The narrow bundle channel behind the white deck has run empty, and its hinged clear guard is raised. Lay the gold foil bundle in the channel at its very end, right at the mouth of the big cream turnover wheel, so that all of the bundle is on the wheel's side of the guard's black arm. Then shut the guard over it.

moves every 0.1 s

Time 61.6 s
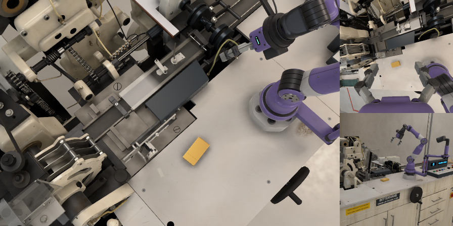C571 R539661342454588514579534551082

hold
hold
R499501499499501500500
R498502498497503500500
R496503498495506501500
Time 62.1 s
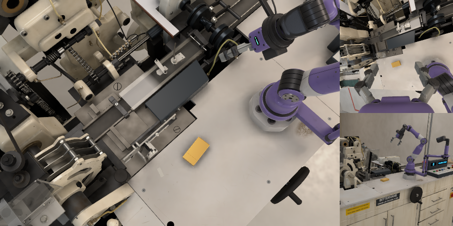C571 R539662341454588513580535549082

R495505496492508501500
R494506495490510501500
R493507494489512501500
R492508493487515501500
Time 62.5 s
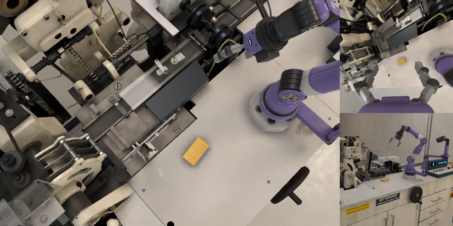C571 R536664339454589507586542530082

R491510491485517501500
R490511490484519500500
R489512490482521499500
R489513489481523499500
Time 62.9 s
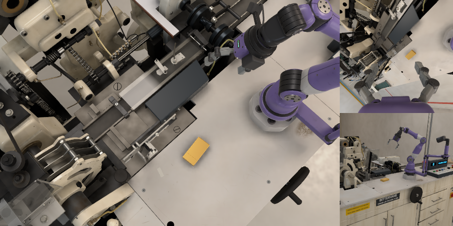C571 R533668336456590500590544498082

R489514488479525498500
R489515486478527497500
R489517485478528495500
R489518485478530494500
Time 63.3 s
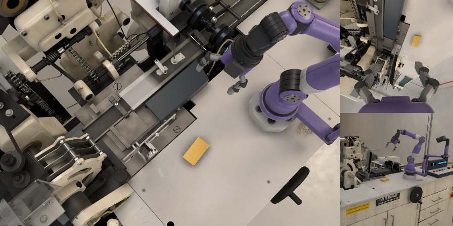C571 R527676329458590488578529445082

R490519485477532493500
R491519485477533492500
R492519485478534490500
R493520485478535489500
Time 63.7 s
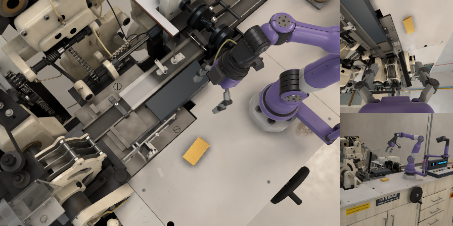C571 R523684323461589478541495409082

R494521485478536488500
R495521486479536487500
R496521487480536486500
R498522487481536486500
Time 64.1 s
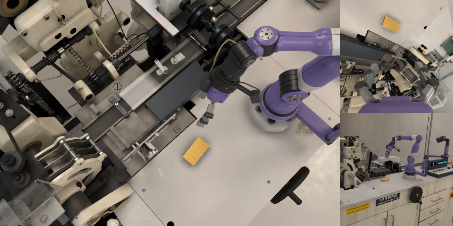C571 R521694316465589470483463409082

R499522487482536486500
R499522488483535485500
R501521490484535485500
R502520491485534486500
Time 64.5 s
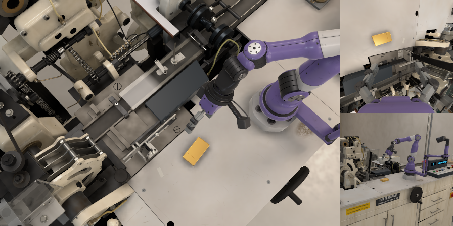C571 R521704311468588466431454445082

R503520491486533486500
R503519492487531486500
R504519494489529486500
R505518495490528487500
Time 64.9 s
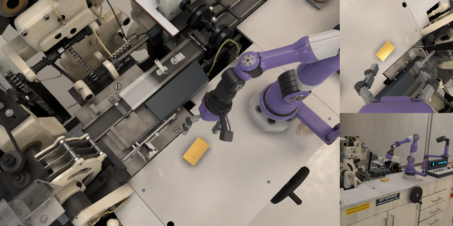C571 R522713308470589464406466493082

R505516495491527489500
R505514496492525490500
R505513497493522490500
R504512498494520491500
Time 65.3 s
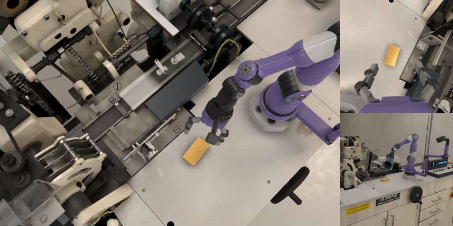C571 R524720306472589465407484533082

R504511498495518492500
R504509498495515494500
R504507499496512495500
R503506500497510496500
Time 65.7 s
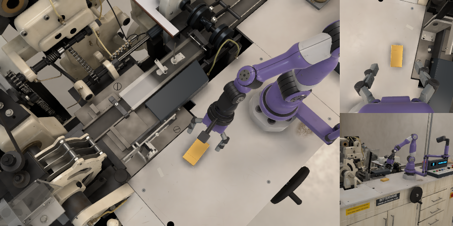C571 R526724305472589465416495554082

R502505500498507497500
R501503499499504498500
R501501500500502499500
R500500500
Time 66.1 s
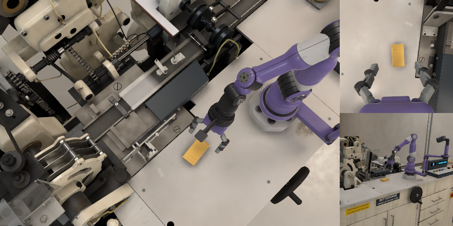C571 R527725305473590466422500562082

hold
hold
hold
R494502494494501504500
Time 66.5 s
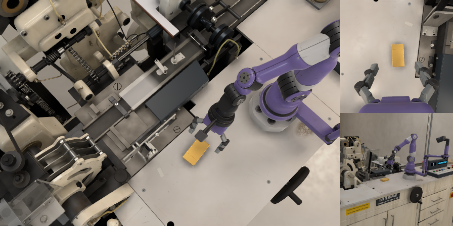C571 R526725305472589465422500562082

R488506488490501508491
R488517488492500506500
R491528491496500503479
R495530495
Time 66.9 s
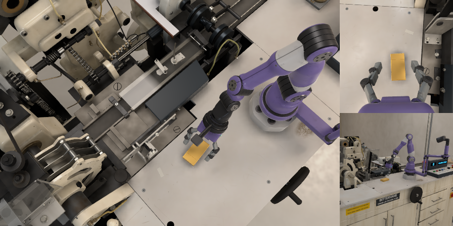C571 R521735300466583456422501563062

R499526499500500501489
R501520500
R501514500
R500507500
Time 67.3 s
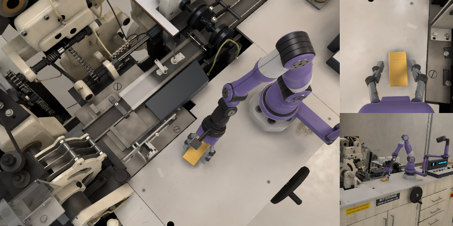C571 R522743300465583456422500563060

hold
hold
R500500500500500500480
hold
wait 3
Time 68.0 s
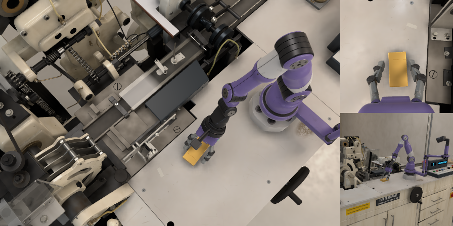C571 R521743300465583456422500563057

hold
R500500501500500500494
hold
R500498500
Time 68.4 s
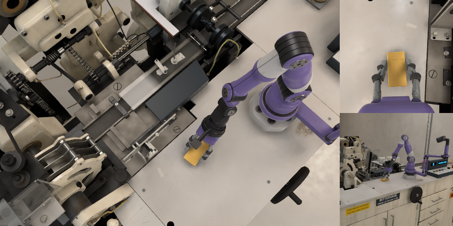C571 R521743300465583456422500563043

R500491499
R500483500
R500481500
R500483500
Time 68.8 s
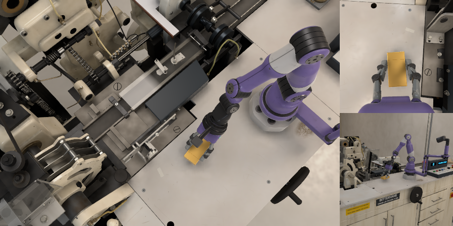C571 R522736300465583456422500563043

R500490499
hold
R499500500
hold
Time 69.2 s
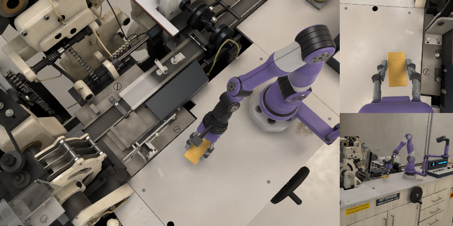C571 R521734300465583456422500563043

R500499502
R498497509501498501500
R495494520503496503500
R492490534504495506500
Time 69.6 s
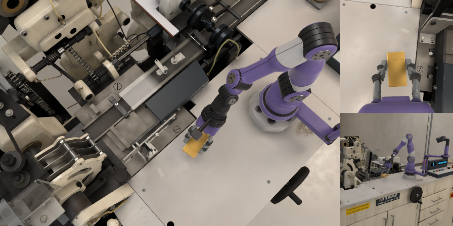C571 R520732306464583457419496559043

R487487544505497509500
R479486548505503511500
R471486547504509510500
R461488539502512507500
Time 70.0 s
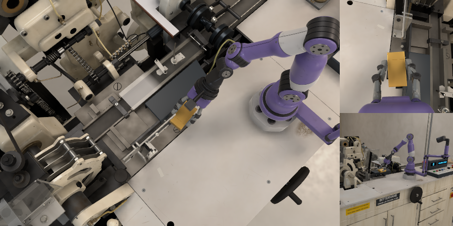C571 R509726326450579464425481564043

R452490529500512504500
R446492518496510501500
R444494509494507499500
R443496503493503498500
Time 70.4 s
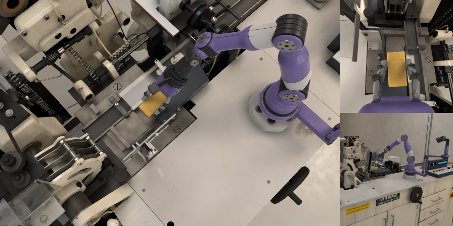C571 R485723333446577465433486573043

R442498499491501498500
R443501496491501498500
R446504493493500499500
R454507490494500501500
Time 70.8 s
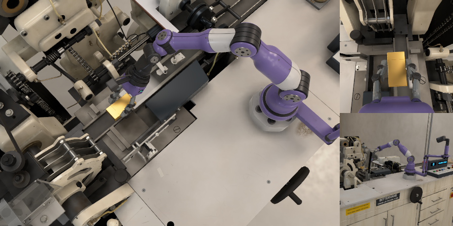C571 R461724330450575456432498574043

R462509489495501501500
R472509490497501501500
R481508491
R490505494
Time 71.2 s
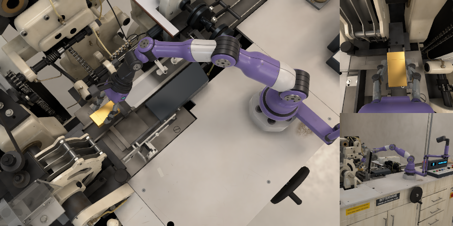C571 R450727326449573454433500574043

R497501497499500501500
hold
hold
R495508496
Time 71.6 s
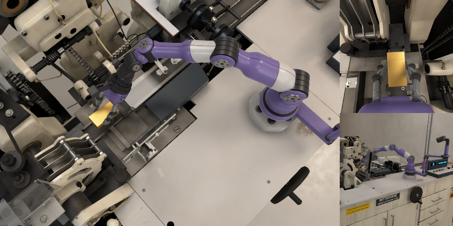C571 R450728326449572453433500574043

R491515492
R490517490
R490516491
R492514493
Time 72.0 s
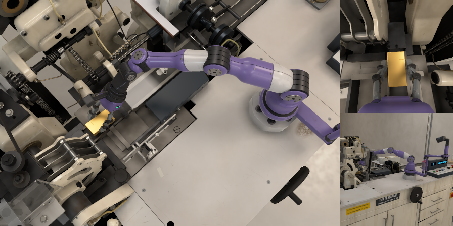C571 R446734322449572453433500574043

R495512495499501501500
R496510496
R495509496
R495509496500500501500
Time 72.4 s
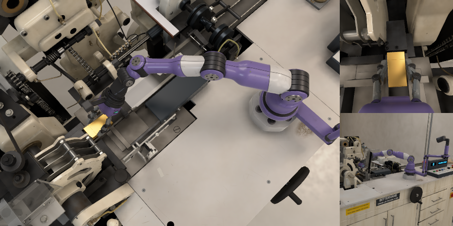C571 R443739320448571453433500574043

R495508496499500502500
R494505494498500503500
R493502493497500503500
R492501493496500504500
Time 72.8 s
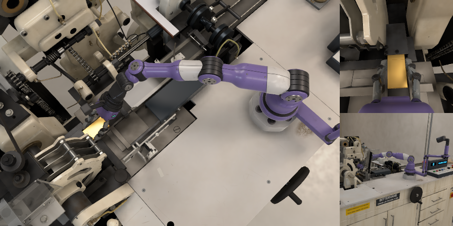C571 R441741317445567451433500574043

R493501494496500504500
R496501496
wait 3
R500501500500500500511
hold
hold
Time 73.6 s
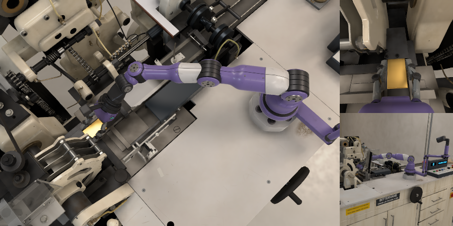C571 R439741316443564449433500574043

hold
hold
hold
hold
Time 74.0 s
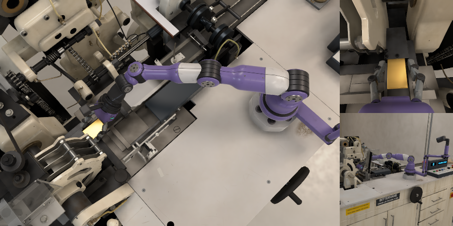C571 R439741316443564449433500574054

hold
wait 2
R504492503
R509483507501499501500
R515476511505494503500
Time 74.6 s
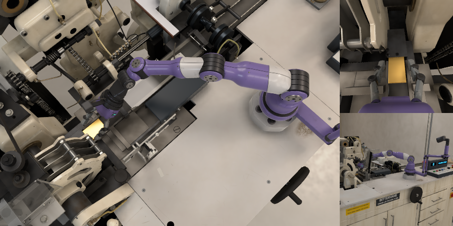C571 R442737318443564449432498573054

R520472512511487505497
R526467512518479510500
R532466510523473514491
R535466510525471516500
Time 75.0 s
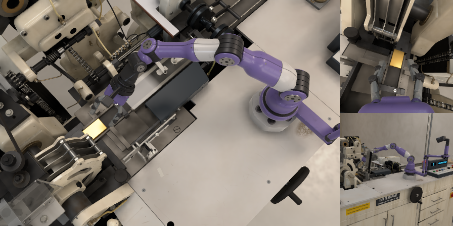C571 R452724323447568450417472549052

R536467509525470517486
R537469508525469518500
R538470507526469518494
R538471505527469518500
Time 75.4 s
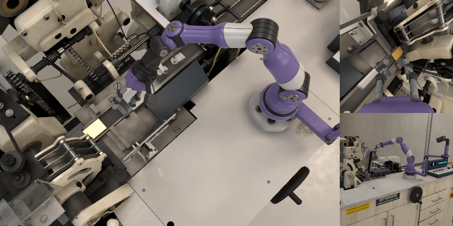C571 R471708327449572454424437486033

R537473504527469518497
R537474503527469518500
R537474502528469518500
R536474500529469519500
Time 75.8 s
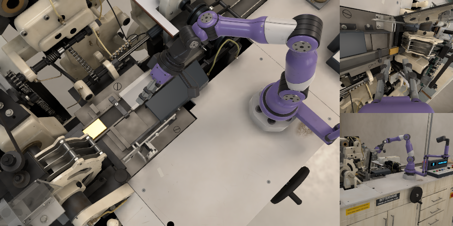C571 R487696329446575461463438431030

R535475499529469519500
R535476497529469518500
R534477494529469518500
R531478489528468519500
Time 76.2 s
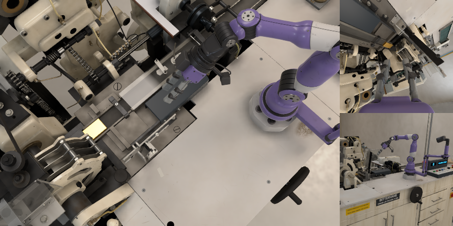C571 R501687328441574467511466407030

R527480484526468519500
R520482479521471518500
R512485475516475516500
R506489476510482512500
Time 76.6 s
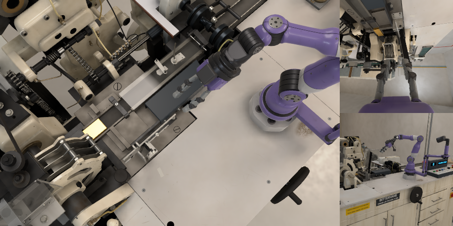C571 R510678318436567462556508418030

R502492481504490508500
R500496490501495504500
R500499497
hold
hold
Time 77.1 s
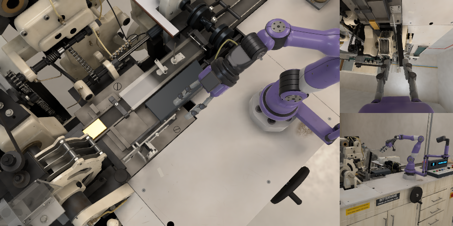C571 R510677314435564459561513422030

R493500494
R486500488
R485500488499501500500
R486500494498504499500
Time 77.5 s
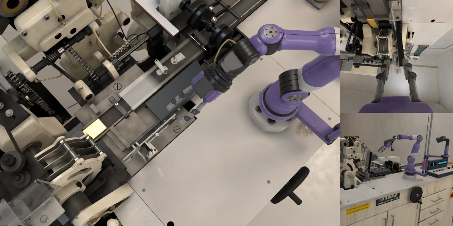C571 R506677310435564459561512422030

R483499504494510497500
R481499514489515495500
R479500520487518495500
R476502522487520496500
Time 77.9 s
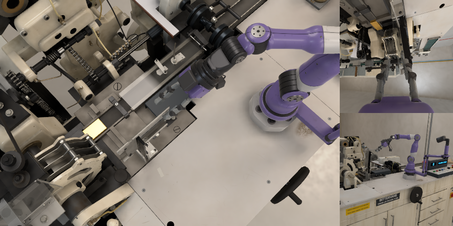C571 R497677315431563464544497410030

R474505525486521496500
R473508528485522497500
R470513531485523498500
R468518532485523499500
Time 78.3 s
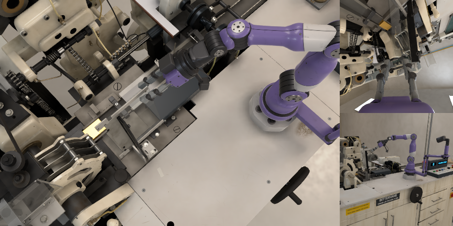C571 R485681327425560474512474404030

R468524533485522500500
R469530534486521501500
R472535531487519502500
R474539528487517502500
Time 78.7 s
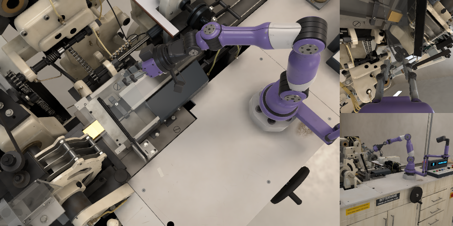C571 R470694341418556486483453413030

R478544525487516502500
R481547521487515501500
R485549517487513498500
R488549513488511495500
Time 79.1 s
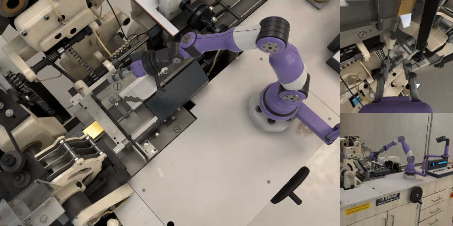C571 R461714351416554494465437431030

R492546508489510493500
R496540504490508493500
R498529501493505495500
R499519500496503496500
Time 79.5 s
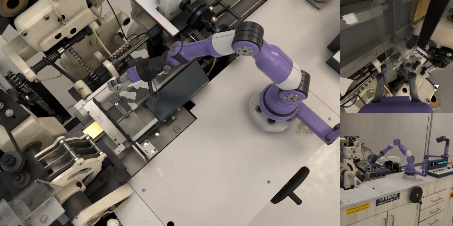C571 R459732354421561496451432445030

R500511499498502497500
R500507499498501498500
R500504499
R500503500
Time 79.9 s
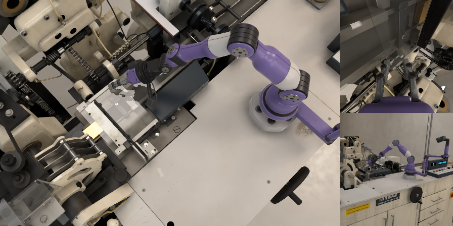C571 R459736354423564495447432449030

R500502500500501500500
R500502500500501499500
R500502499
R500502499499500500500
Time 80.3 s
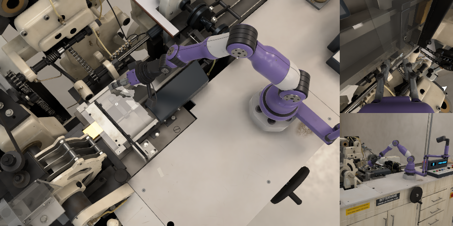C571 R459737354424564496446433449030

R500502500499501500500
R500502500
hold
hold
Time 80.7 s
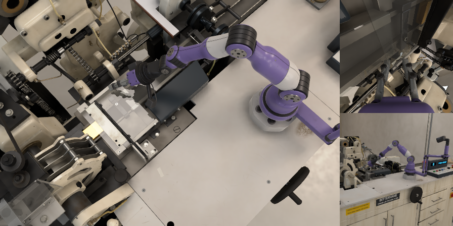C571 R459738354423564496446432450030

R507495500
R514488500
R518480500499500500503
R521473498499500500525
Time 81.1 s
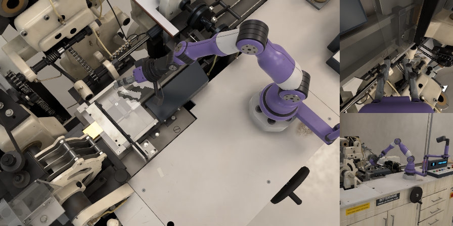C571 R464732354423564496446432450030

R523469497
R522467497500500500540
R521468497500500500540
R519470497500500499536
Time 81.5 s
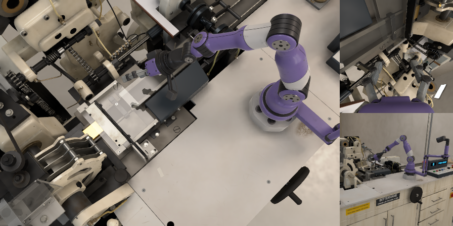C571 R475717352423564496446432451075

R514477497
R509485498
R505493499
R502498500
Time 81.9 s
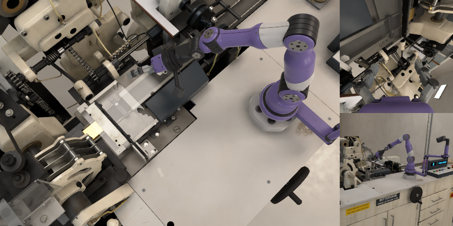C571 R479711352424565496445432450081

hold
hold
hold
hold
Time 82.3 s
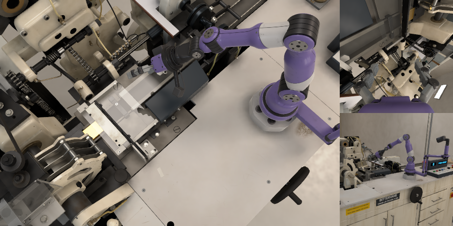C571 R479711352424565496445432450081

hold
hold
hold
hold
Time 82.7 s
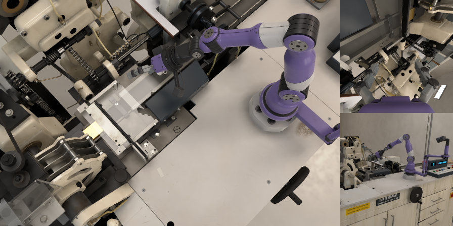C571 R479711352424565496445432450081

done
